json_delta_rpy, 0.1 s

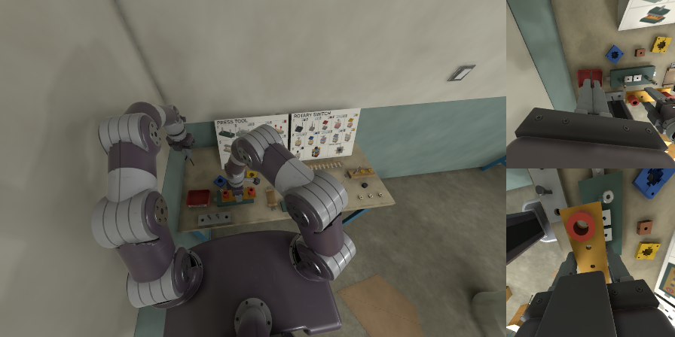R 389 12 127, 0 0 -100, 100 0 0, 56. L 544 220 278, 1 0 -100, -31 -95 -1, 4. Camera 15 -9 883, 56 -8 -82, -14 -99 0

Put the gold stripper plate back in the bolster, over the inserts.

{"right": {"position": {"x": 7.3, "y": 4.5, "z": -0.1}, "grip": 0.49}, "left": {"grip": 0.00}}
